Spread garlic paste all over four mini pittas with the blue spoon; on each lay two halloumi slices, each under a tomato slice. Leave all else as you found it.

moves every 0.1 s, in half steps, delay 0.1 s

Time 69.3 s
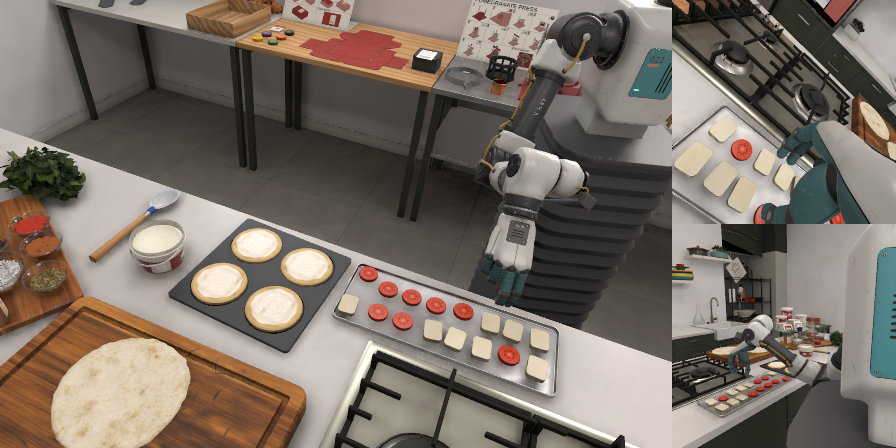C540 R591657400500600500468500405053t515512624i524581625m506581625r490540566l478539560e612650490

hold
hold
hold
hold
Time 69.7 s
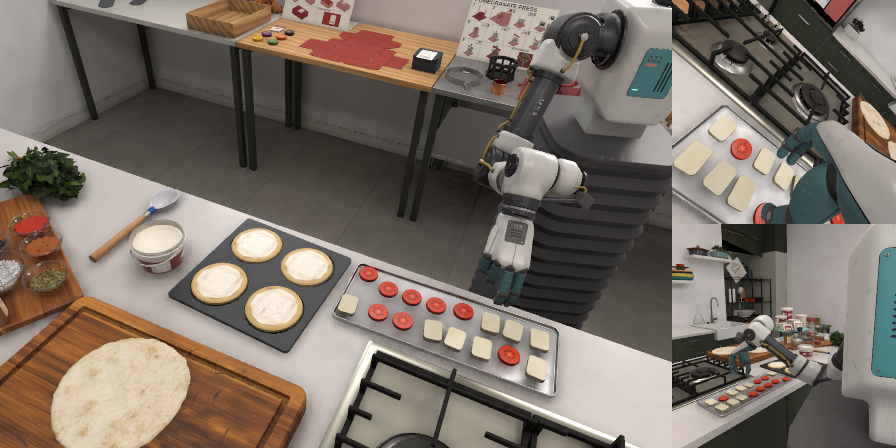C540 R590657400500600500468500405053t515512624i524581625m506581625r490540566l478539560e612650490

hold
hold
hold
R501500502
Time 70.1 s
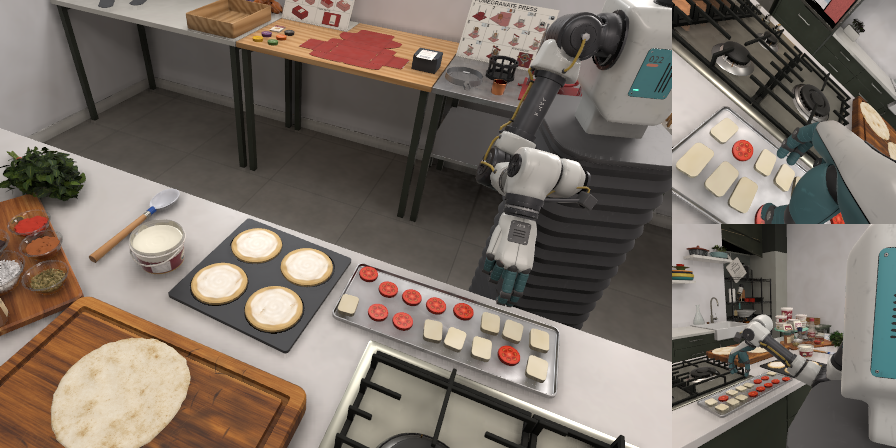C540 R591657400500600500468500405053t515512624i524581625m506581625r490540566l478539560e613650490

R504512502500502500500
R507526503
R507544503
R506556501
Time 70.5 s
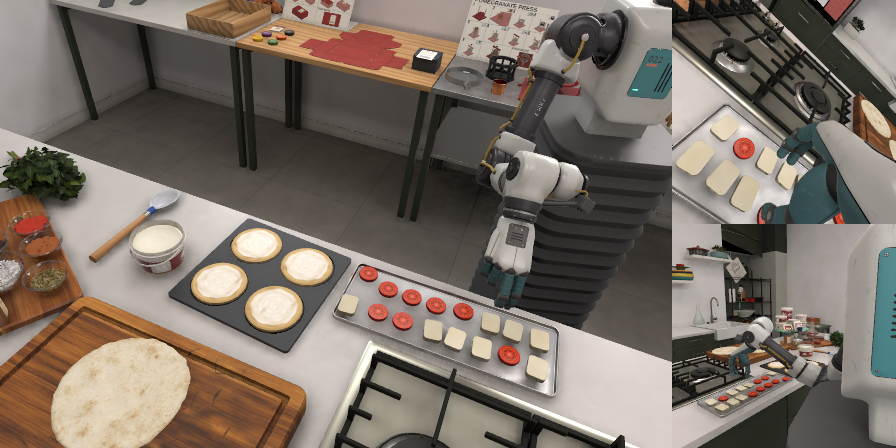C540 R591660400500600500468500405053t515512624i524581625m506581625r490540566l478539560e614651491

R503566501
R501564502
R501556502
R503542501
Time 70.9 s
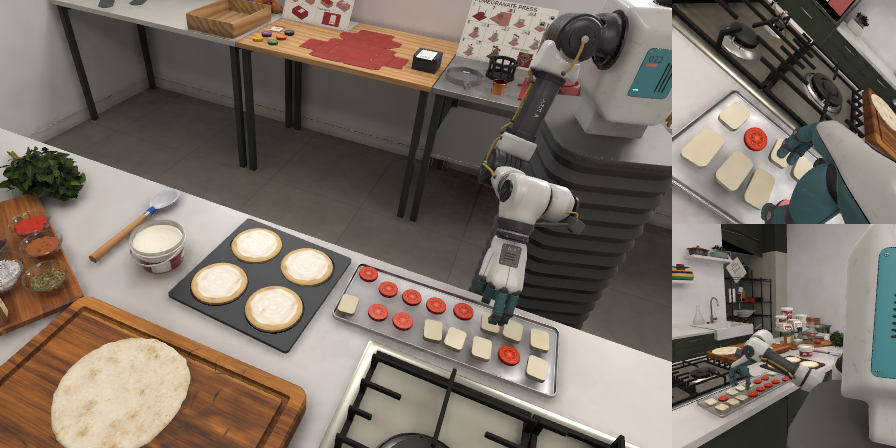C540 R591673400500600500468500405053t515512624i524581625m506581625r490540566l478539560e617654495

R503524501
hold
hold
hold
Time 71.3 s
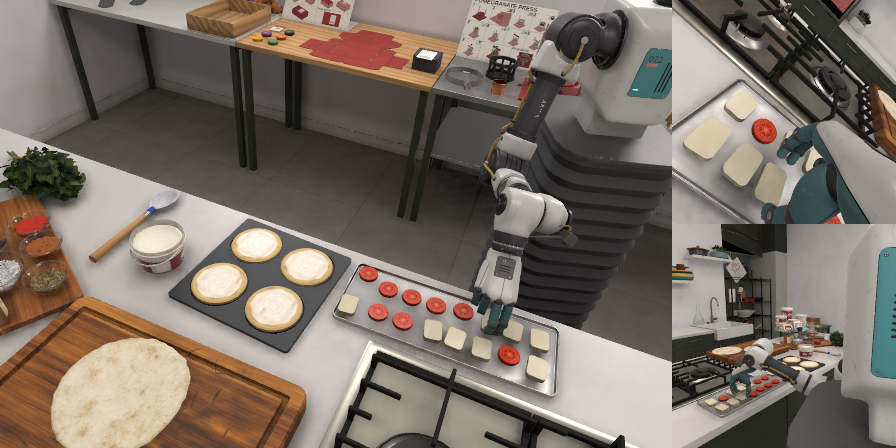C540 R591679400500600500468500405053t515512624i524581625m506581625r490540566l478539560e618655497

R503512501
R500526500
R501522502
R503506501
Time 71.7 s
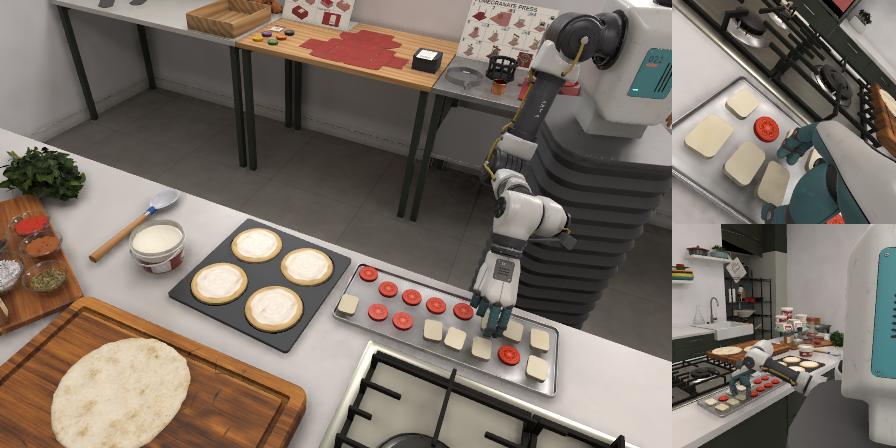C540 R591681400500600500468500405053t515512624i524581625m506581625r490540566l478539560e619655498

R503498501
hold
hold
hold
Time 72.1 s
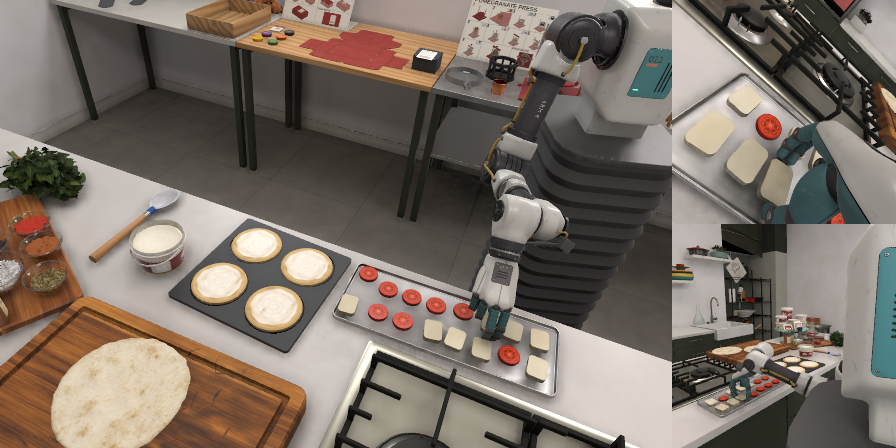C540 R591683400500600500468500405053t515512624i524581625m506580625r490540566l478539560e619655498

Rt500505500i500495500m500495500
hold
Rt500505500i500495500m500495500
Rt500499500i500495500m500495500
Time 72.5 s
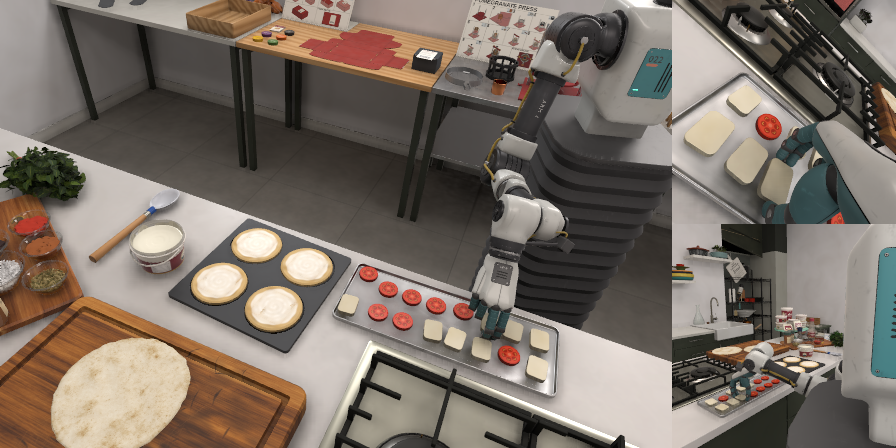C540 R591683400500600500468500405047t515515624i524577626m506577625r490540566l478539560e619655498

Rt500502500i500498500m500499500
Rt500505500r500501498l500501498
R503494501t500507500i500499500m500499500r500500497l501500497
R503478501
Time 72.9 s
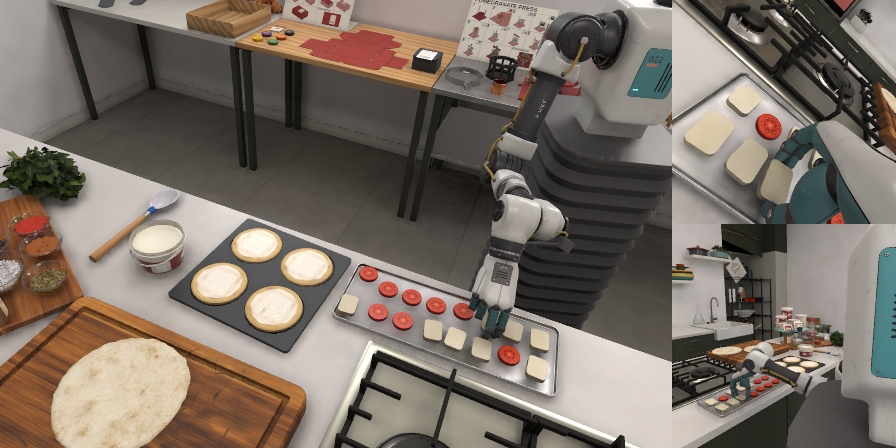C540 R591683400500600500468500405045t515515624i524575626m506575625r490540565l478539559e619655498

R501458502i499497499m500497499r500500497l501500498
R491444504500502500500i499496499l500501498
R478444510r500501498
R450460522500504500500
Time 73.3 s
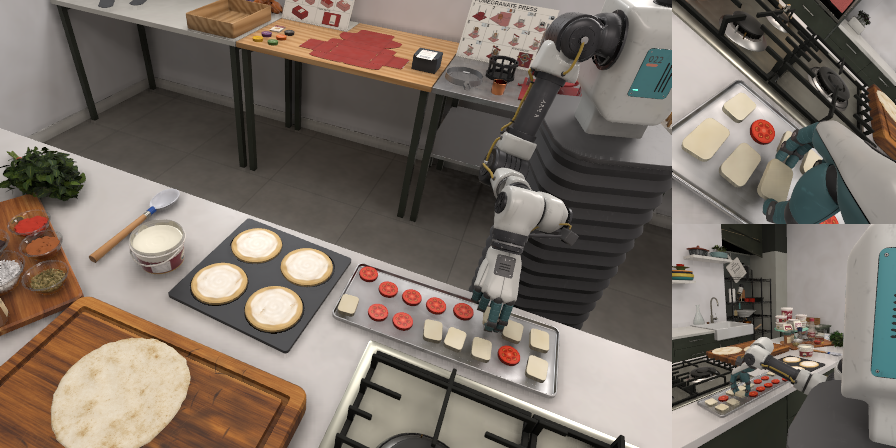C540 R591677400500600500467500406043t515517625i524575625m506575625r490540562l479540556e617654497

R425478532500506500500
R406492540500508500500
R398494543500508500500
R398496546500508500500
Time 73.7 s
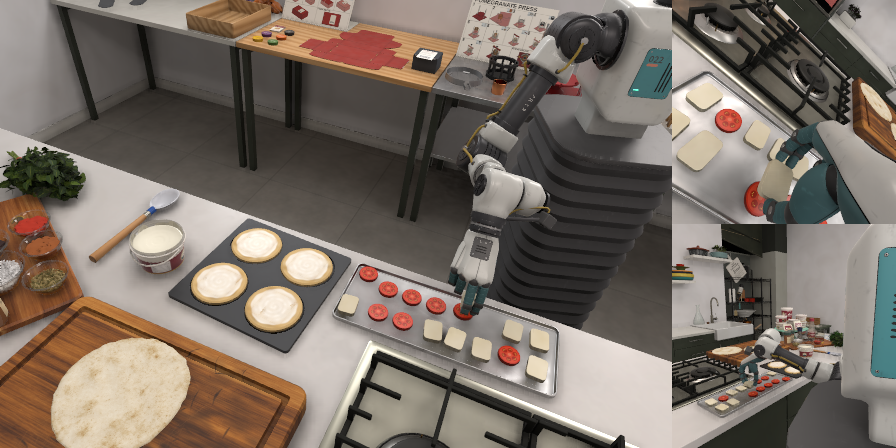C540 R577672406500600500464500407042t515517625i523574625m506574625r490541561l479540555e600648503

R397496544500508500500t501505499i500498500m500498500
R397496544500508500500
R397496544498508501500
R395496545498508501500
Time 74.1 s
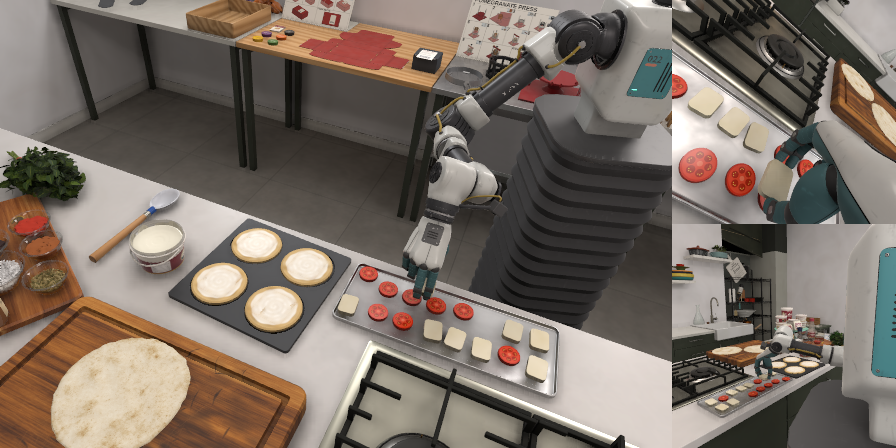C540 R555672415500600500459500409041t515518624i524574625m506574625r490541561l479540555e581635515

R397496544500508500500
R397496544500508500500
R397498544501508502500
R397496544501508502500
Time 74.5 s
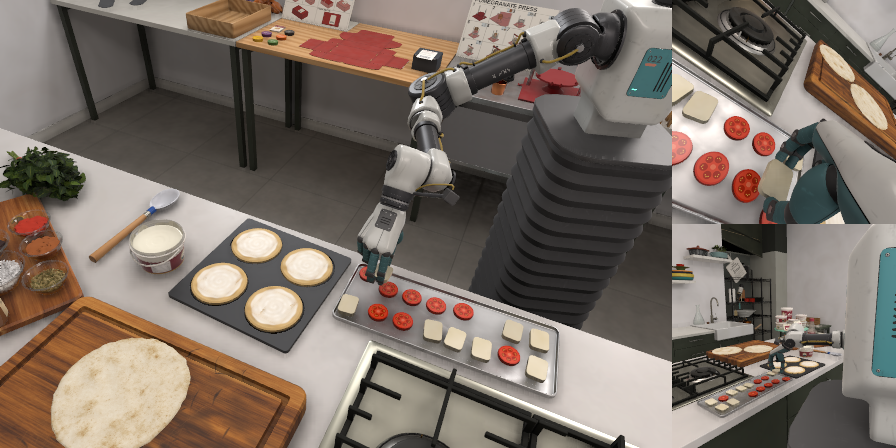C540 R533672423501600500454500411041t515518624i524574625m506574625r490541561l479540555e569618522

R398496543500508500500
R398496543500508500500
R398496543499508503500
R403498542499508503500
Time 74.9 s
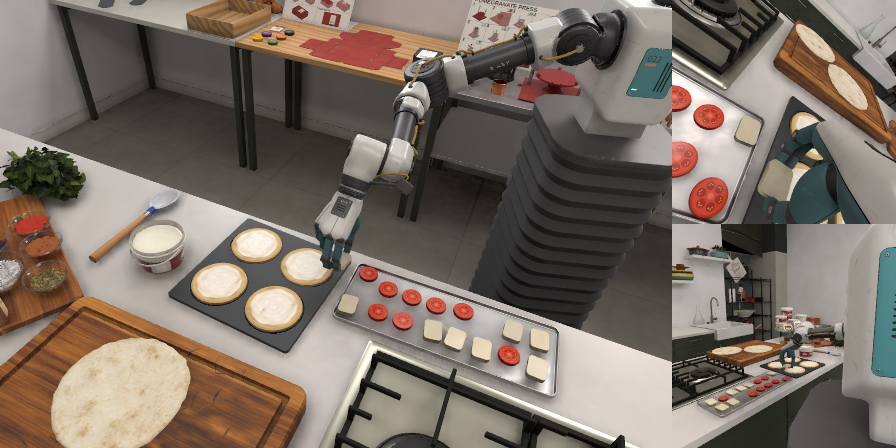C540 R512672432501600500449500414041t515519624i524574625m506574625r490541561l479540555e565611522

R411502539501508502500
R437518528500506500500
R465532516
R488540508
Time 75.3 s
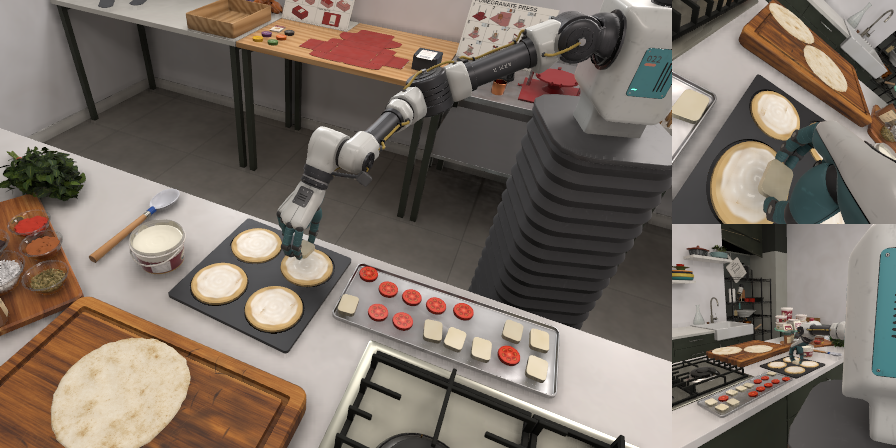C540 R493673439500600500445500417040t515519624i524574625m506574625r490541561l479540555e567613512

R499534503
R506520501
R507504503t499503500
hold
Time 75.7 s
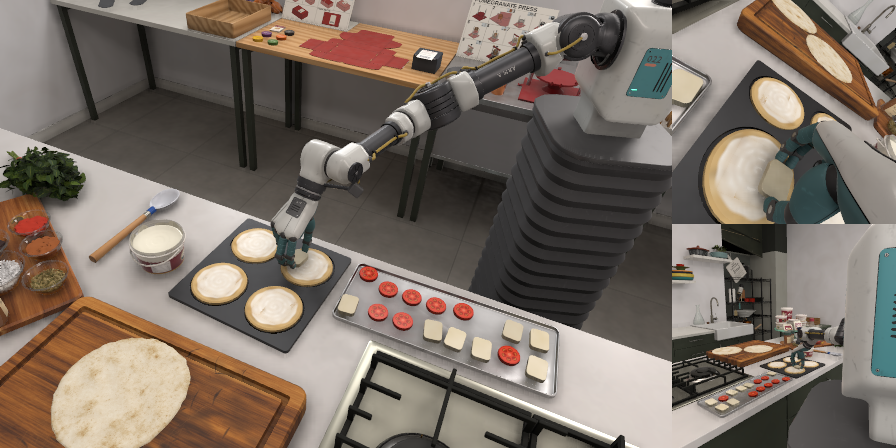C540 R491681440500600500444500417040t515519624i524574625m506574625r490541561l479540555e569617505

hold
hold
Rt500504500i500497500m500497500
hold
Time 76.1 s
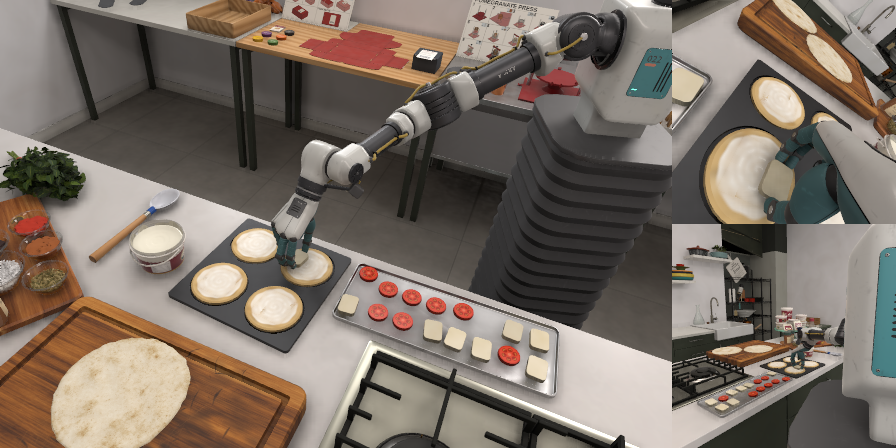C540 R491681440500600500444500417041t514518624i524574625m506574625r490541561l479540555e569617505

R507494503
hold
hold
hold
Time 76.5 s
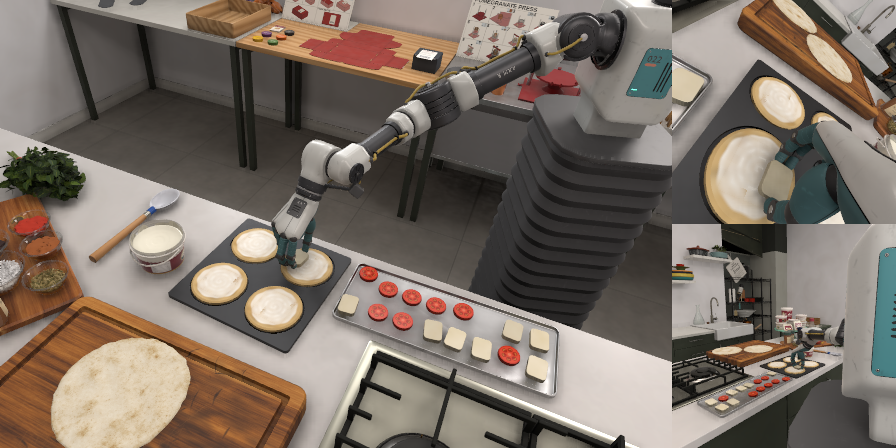C540 R491681440500600500444500417040t514518625i524573626m506573626r490541561l479540555e569617506

Rt500503500i500499500m500499500
R506494501t500499500i500501500m500501500
R507492503t500498500i500502500m500502500
R507488503t500496500i500504500m500504500
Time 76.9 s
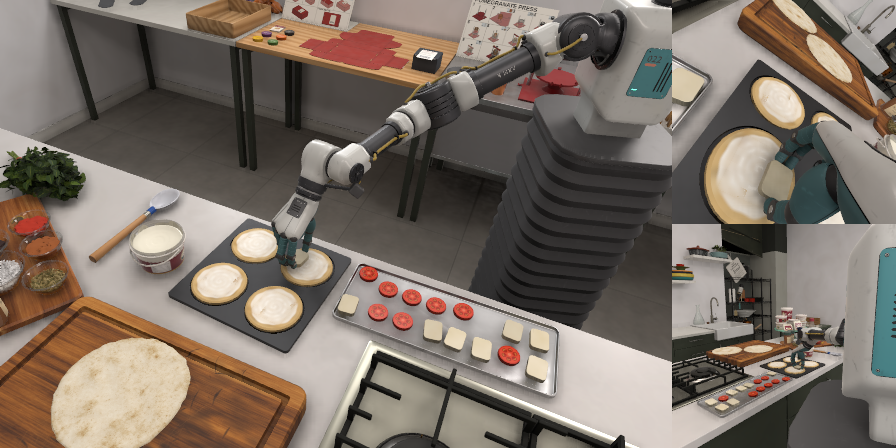C540 R491681440500600500444500417041t514518625i524573626m506574626r490541561l479540555e569617506

R507474503t500493500i500507500m500507500r500500501l500500501
R510458500t500495500r500500502l500500502
R524452493t501498500
R546458486500498500500r500500502l500500502
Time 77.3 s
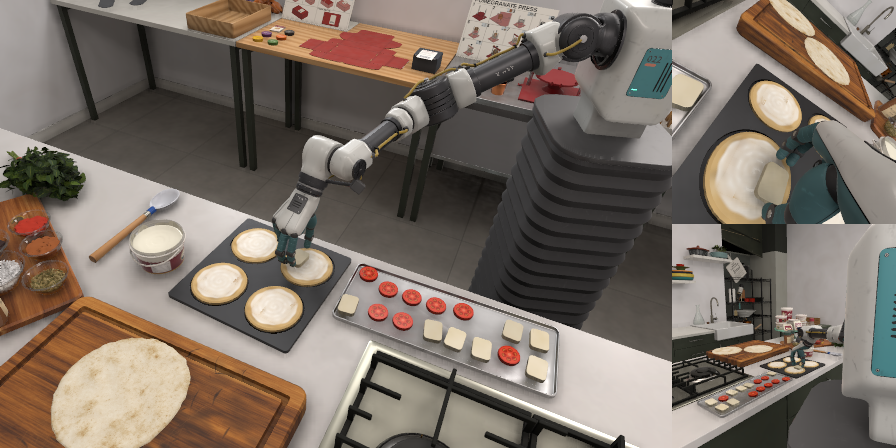C540 R491677440500600500444500417053t514512625i524580626m506580626r490541562l478540556e568615509

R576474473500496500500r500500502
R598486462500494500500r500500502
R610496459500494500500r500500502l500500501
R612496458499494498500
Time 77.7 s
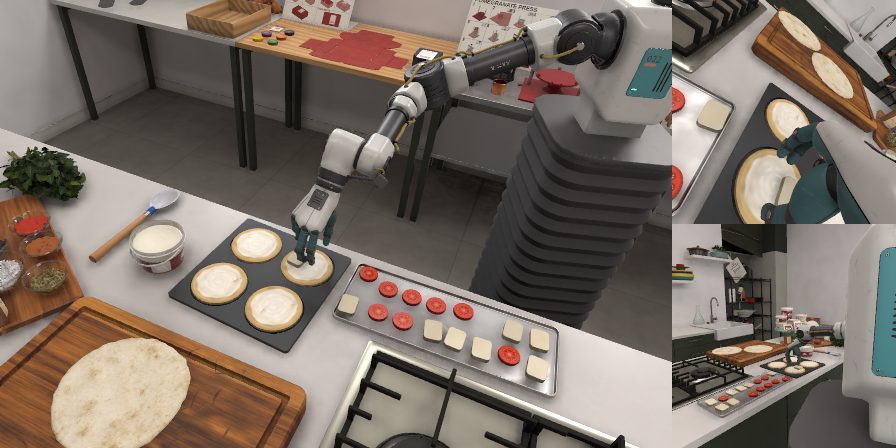C540 R504672435499600500446500416054t515512625i524581626m506581626r490541564l478540558e565610520

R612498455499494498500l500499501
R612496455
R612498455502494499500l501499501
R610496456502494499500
